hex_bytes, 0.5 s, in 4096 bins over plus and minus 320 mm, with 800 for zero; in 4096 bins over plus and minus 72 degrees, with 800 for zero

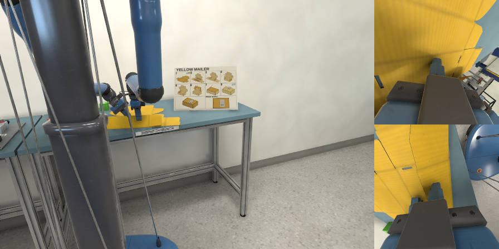R -284 406 1237, 0 99 17, 3 17 -99, 0. L -354 436 1333, 58 81 3, 81 -58 1, 0. Base. Camera 1302, -1 34 94, 100 4 0

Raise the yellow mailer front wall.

7F97EA88C800800800FFB8008027FF800800800FFF7FD7FF7FF
